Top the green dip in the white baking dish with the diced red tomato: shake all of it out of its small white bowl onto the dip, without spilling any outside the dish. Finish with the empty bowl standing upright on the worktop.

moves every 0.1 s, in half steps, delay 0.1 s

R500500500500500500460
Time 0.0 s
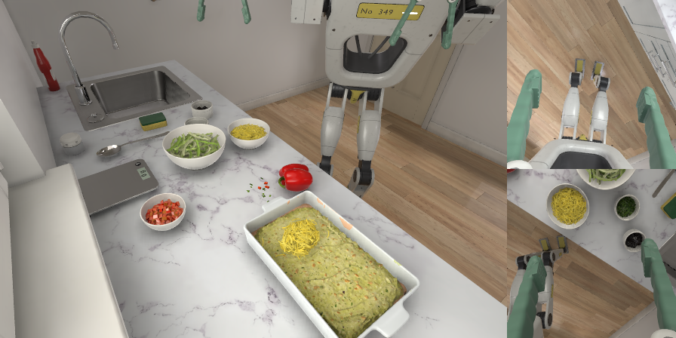C540 R476550485500600500402500519124e488474558 L612561465500600500402500518124e686473482

R495516499493500497460e485510521
R485538495482500490460e461528551
R476558491475500485460e438550572
R472570489469502484460e421578578
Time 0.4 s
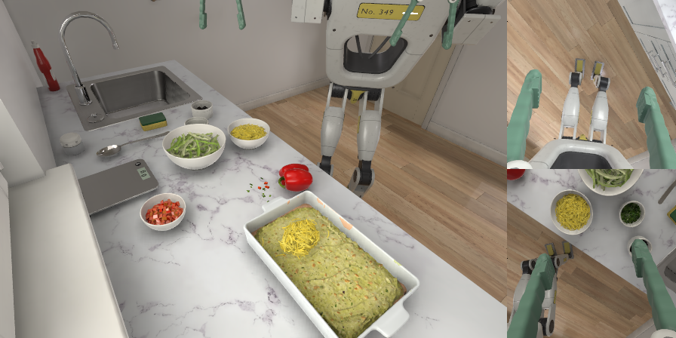C540 R474556484505600492402506518095e484476563 L613561465500600500402500518124e686473482

R473578481466502483460e412606576
R474580476466502483460e415624568
R476580468465504484467e424634560
R476582461466504486500e434642546
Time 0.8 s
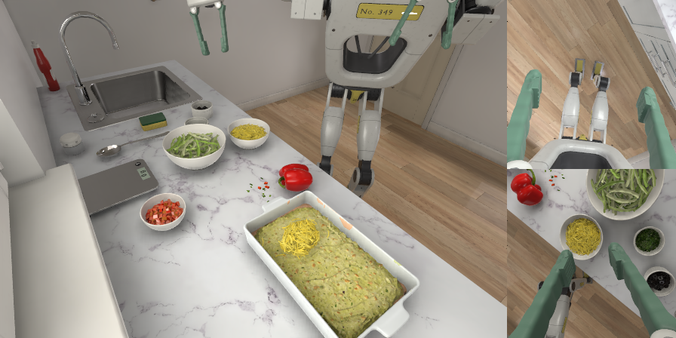C540 R468573480517593468404523516038e467497578 L612561465500600500402500519124e686473482

R479582457471504490500e448640526
R478576452474506492500e464624510
R482572446478508495500e475606501
R484572435480510498500e482594485
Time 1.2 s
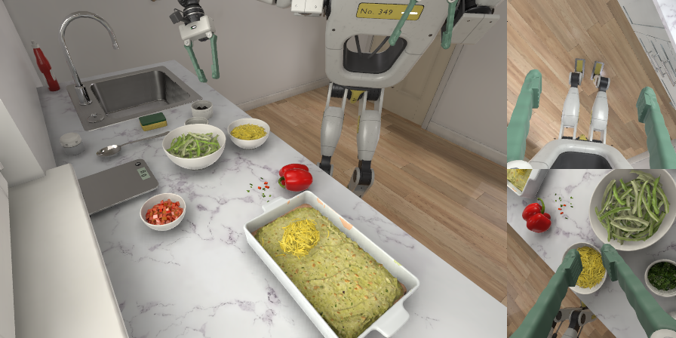C540 R464590470523582448407535513026e455527584 L612561465500600500402500519124e686473482

R487568428482510501500e486602469
R490554436489510504500e490612457
R492540444494508506500e497598453
R492538451497508507500
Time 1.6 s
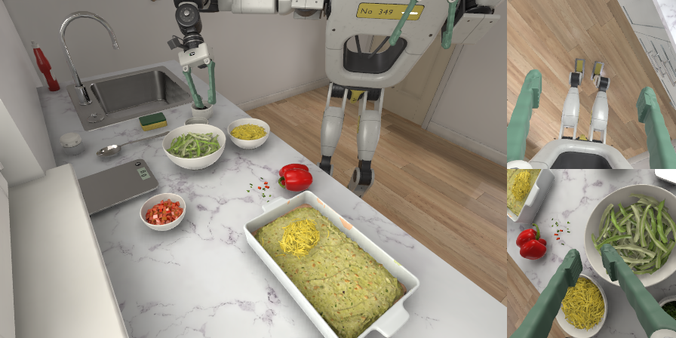C540 R461603456519576438408536515026e452550578 L612561465500600500402500519124e686473482

R496536439496508509500
R499542424498510513500
R499542409500512516500
R500540402505514520500
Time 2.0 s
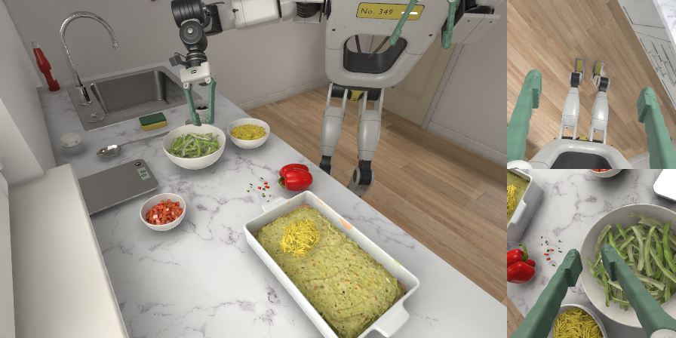C540 R461612441510576436407530520026e453568564 L612561466500600500402500518124e686473482

R502536398507514524500
R504530397507514526500
R505526399507514531500
R502522398508514533500
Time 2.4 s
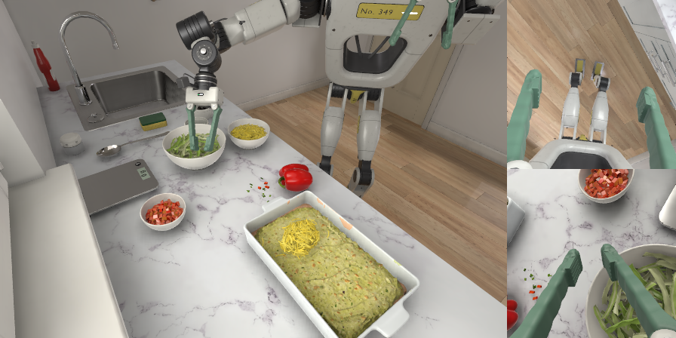C540 R461619419491579439405512530026e461578538 L612561465500600500402500518124e686473482

R500520400507514535500
R500518402505512536500
R498518410501512537500
R491518419497510537500
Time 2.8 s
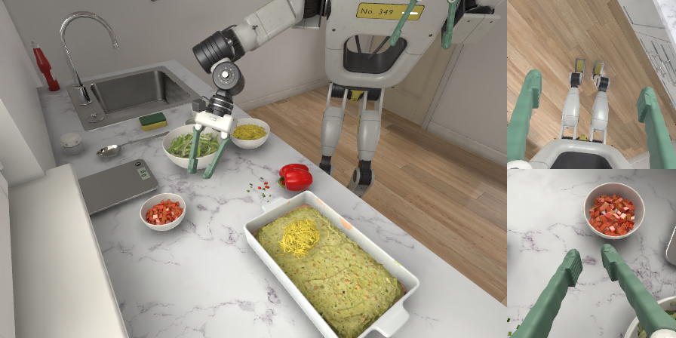C540 R462623397466577445408487538026e474578513 L612561465500600500402500519124e686473482

R487518436490508534500
R481518453486508527500
R482516474485506518500
hold
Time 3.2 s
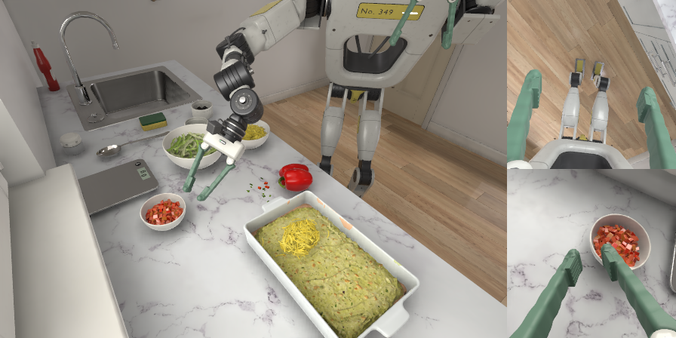C540 R460627383447564444416469545026e482579504 L612561465500600500402500518124e686473482

R494504501
hold
hold
hold
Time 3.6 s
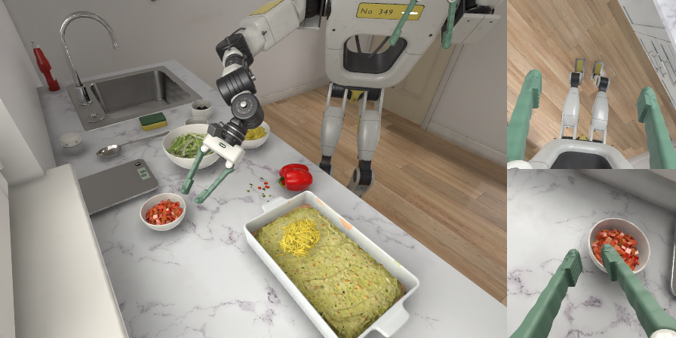C540 R459627383446561443417469546026e482579505 L612561465500600500402500518124e686473482

hold
R498502501
hold
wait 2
R492520491
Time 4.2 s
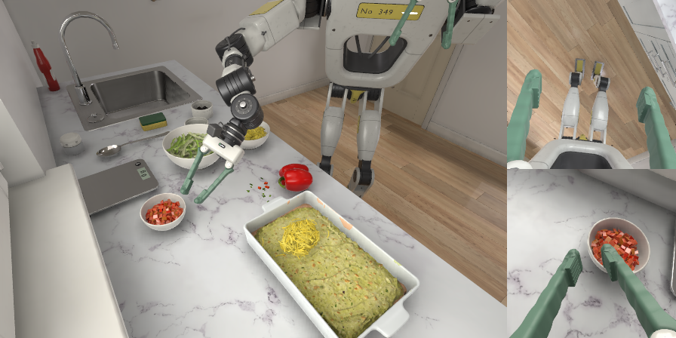C540 R459628383446561442417469546026e482580505 L612561465500600500402500518124e686473482

R483538480
R476544472
R472538468
R474530472
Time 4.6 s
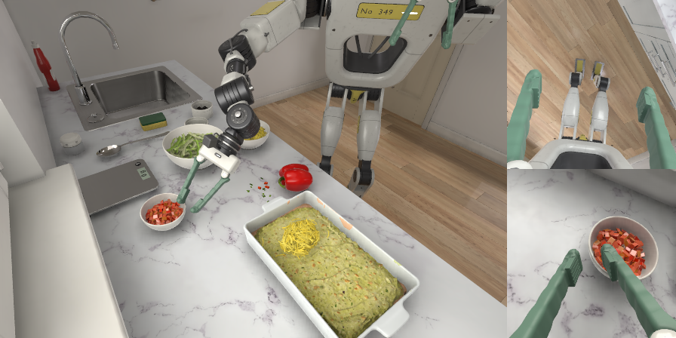C540 R455634379446561443417469546026e485580502 L612561465500600500402500518124e686473482

R480522479
R489510490
R496504498
hold
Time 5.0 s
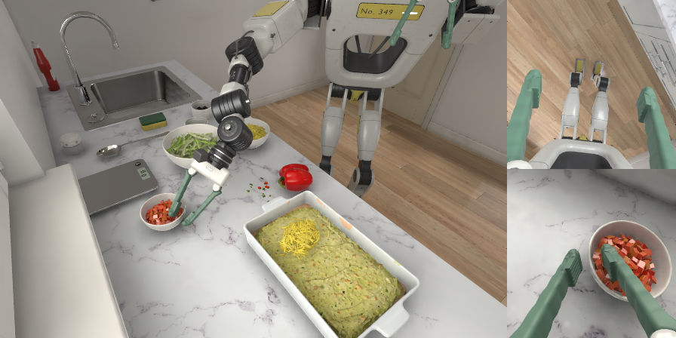C540 R451639375446561443417469546026e490580498 L612561465500600500402500519124e686473482

R500502500500500500474
hold
R500500500
hold
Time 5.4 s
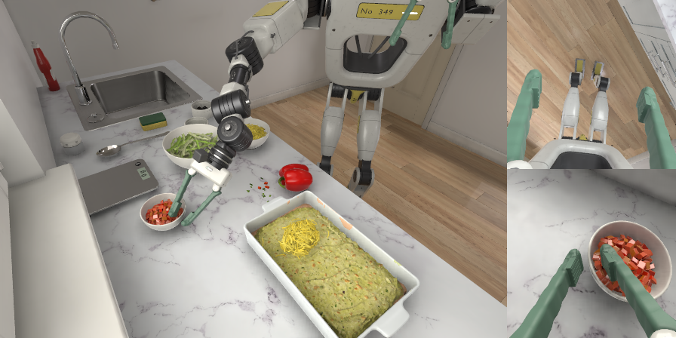C540 R451639375446561443417469546019e491580498 L612561465500600500402500519124e686473482

hold
hold
R500494500
R500488500
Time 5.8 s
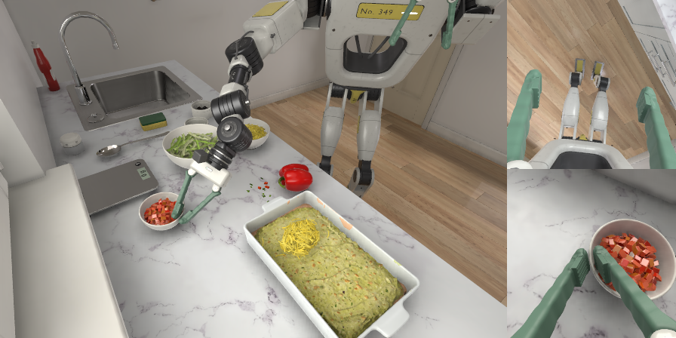C540 R451639375446561442417470546003e490580498 L612561465500600500402500518124e686473482

R502474499
R503452498
R506436499
R512434497e491472496
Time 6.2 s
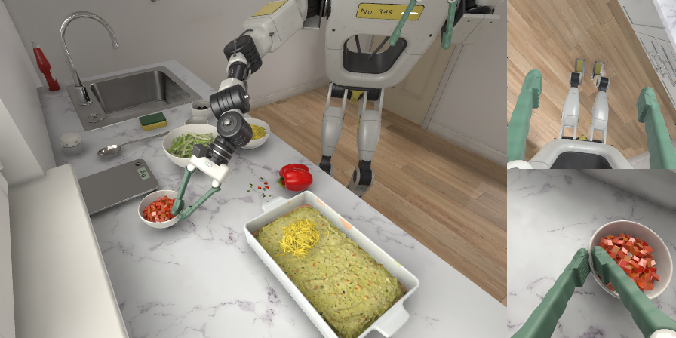C540 R451634374446561442417470546003e489578498 L612561465500600500402500518124e686473482

R516444495e496474493
R512468497
hold
hold
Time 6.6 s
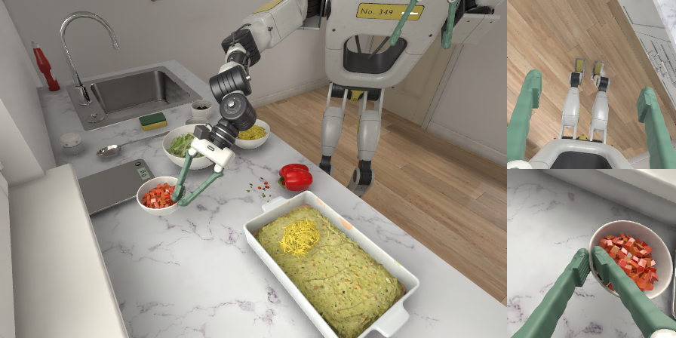C540 R454623374446561443417470546003e488574497 L612561465500600500402500519124e686473482

hold
hold
hold
R504496500
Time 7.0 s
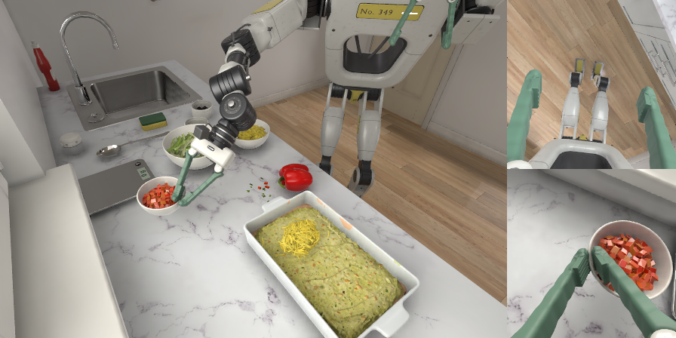C540 R453623374446561442417470546003e488574497 L612561465500600500402500519124e686473482

R504496500501500502500
hold
R500498500
hold
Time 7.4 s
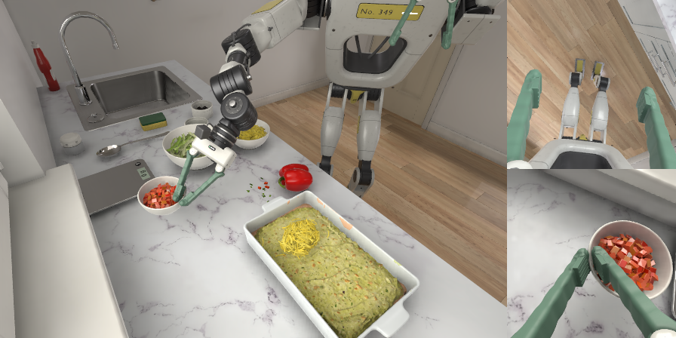C540 R454623374446561443417469546003e488574497 L612561465500600500402500519124e686473482

hold
hold
hold
hold
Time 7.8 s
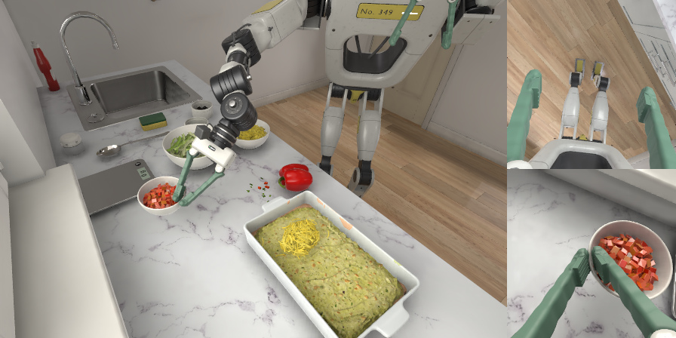C540 R454623374446561443417469546002e488574497 L612561465500600500402500519124e686473482

hold
hold
hold
hold
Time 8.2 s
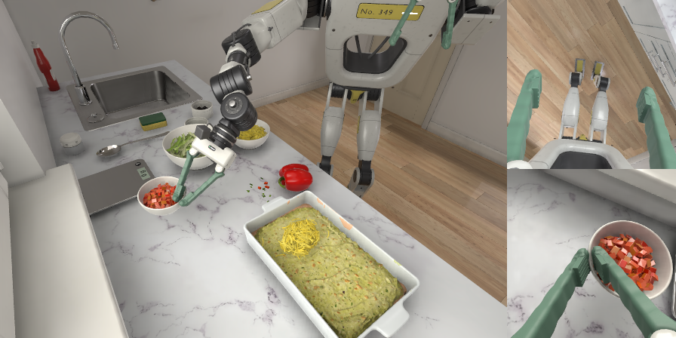C540 R454623374446561443417469546002e488574497 L612561465500600500402500518124e686473482

hold
hold
hold
hold
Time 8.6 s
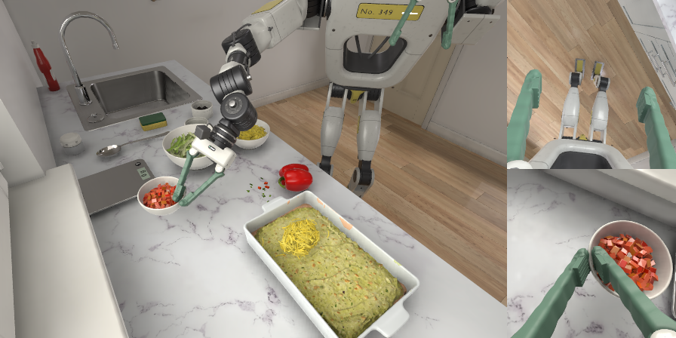C540 R454623374446561443417469546002e488574497 L612561465500600500402500518124e686473482

hold
hold
hold
hold
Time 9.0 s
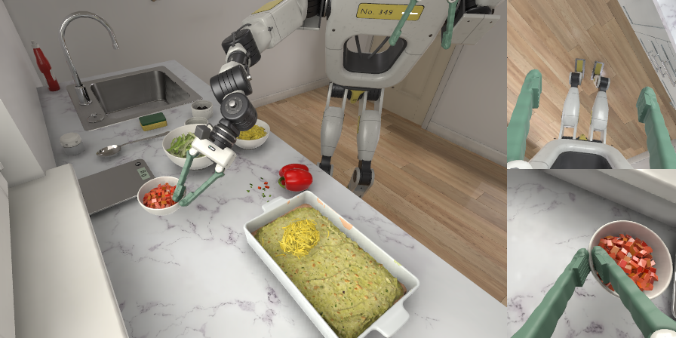C540 R454623374446561443417469546002e488574497 L612561465500600500402500518124e686473482

hold
hold
hold
R532490490500494500500
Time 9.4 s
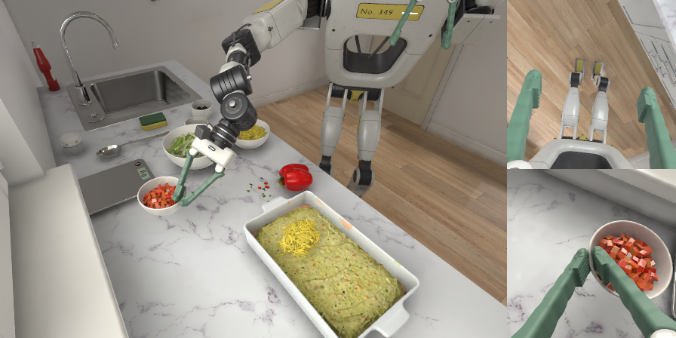C540 R454623374446561443417469546002e488574497 L612561465500600500402500518124e686473482

R564482478500490500500
R589478470500486500500
R599478466499484498500
R604482463499484498500e533492473
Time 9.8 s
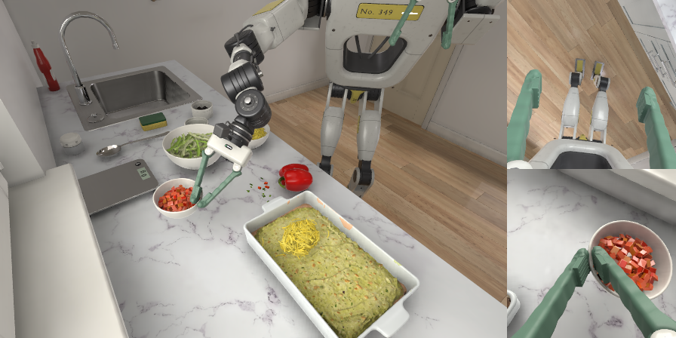C540 R468620369451562438413470539002e491574495 L612561465500600500402500519124e686473482

R602486464500484500500e538490470
R604488463502484499500e542494473
R604490463501484497500e545496471
R603488462496488493500e546494472
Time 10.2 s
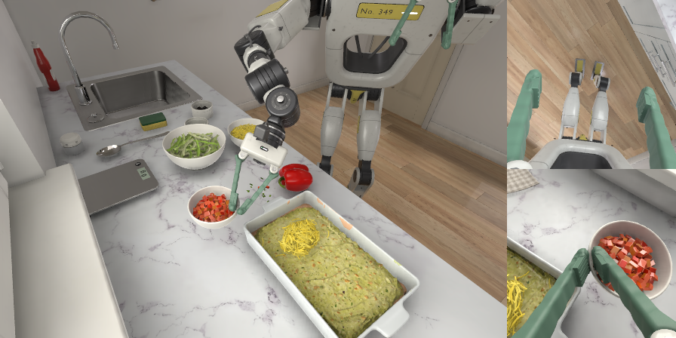C540 R491617360460563433408472528002e499573489 L612561465500600500402500519124e686473482

R603488462494490490500e547494474
R603486462492492484500
R603486462491492477500
R602484460489494474500
